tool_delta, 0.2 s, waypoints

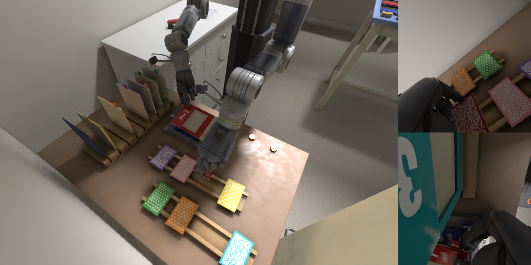R -36 516 532, 32 28 -90, -7 96 27, 4, tips 16 37 124, 24 56 126, 7 56 125, -10 43 56, -22 42 51. L 33 483 266, 0 100 0, 56 0 83, 57, tips 15 2 124, 15 -97 126, 6 -43 69, -10 -41 61, -22 -40 55. Base. Camera 571, 1 79 61, 100 -1 0

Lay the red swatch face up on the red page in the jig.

R501503496486500500508t500495500i500505499m500505500r500500501l501499501 L547545506500500499496t500497500i500502501m500500501r500501500l500501500
